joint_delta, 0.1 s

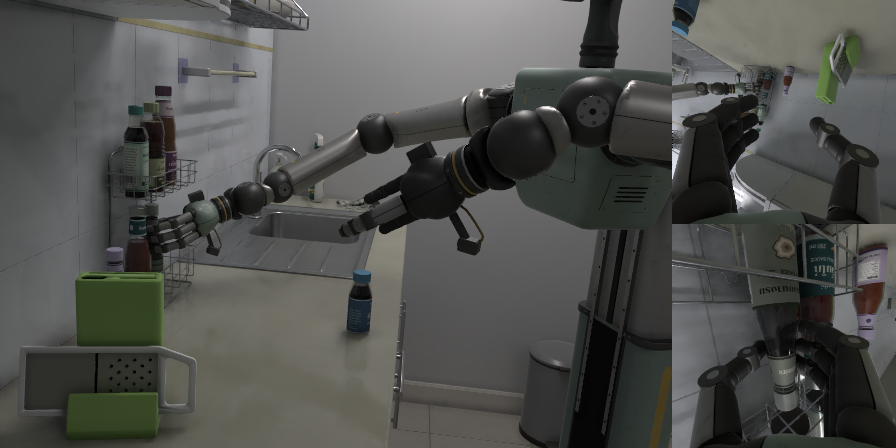R joints 72 49 -101 65 10 1 0, 838 -331 144, 90 32 -30, -33 94 2, 30, tips 0 -28 144, 23 24 147, 0 20 147, -23 14 146. L joints 97 88 -91 123 -36 16 3, 546 254 319, 53 -67 -52, 72 68 -14, 60, tips 0 40 145, 23 -37 146, 0 -38 147, -23 -38 146. Torso joints 819. Base. Camera 797 1054 502, -25 -94 -22, -97 24 6

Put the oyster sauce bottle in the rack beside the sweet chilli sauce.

R495495500492502503498486t500526490i500480494m500481493r500490496 L500501500501500500500501t500499500i500500500m500499500r500500500 B500500500
